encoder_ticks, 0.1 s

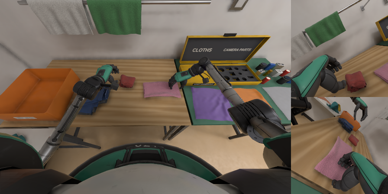R joints 43 29 -31 56 81 -83 -88, 521 -217 29, -1 6 -100, 0 100 6, 52, tips 15 13 125, 21 80 125, 4 80 125, -12 80 121, -27 83 109. L joints -4 30 -13 127 5 -46 35, 491 164 169, 49 -20 -85, -87 1 -50, 37, tips 15 -21 124, 21 -73 125, 4 -73 125, -13 -73 122, -27 -75 110. Torso joints 327. Base. Head 0 54. Camera 93 0 570, 54 0 -84, 0 -100 0
2534,2377,1694,2688,2974,1102,1045,52,15,13,125,21,80,125,4,80,125,-12,80,121,-27,83,109,2007,2388,1901,3496,2104,1520,2448,37,15,-21,124,21,-73,125,4,-73,125,-13,-73,122,-27,-75,110,327,0,0,2048,2048,2666

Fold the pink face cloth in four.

2534,2375,1694,2682,2973,1104,1040,52,15,13,125,21,80,125,4,80,125,-12,81,121,-28,83,109,2007,2388,1901,3497,2103,1520,2448,37,15,-21,124,21,-73,125,4,-72,125,-13,-73,122,-27,-75,110,327,0,0,2048,2048,2666
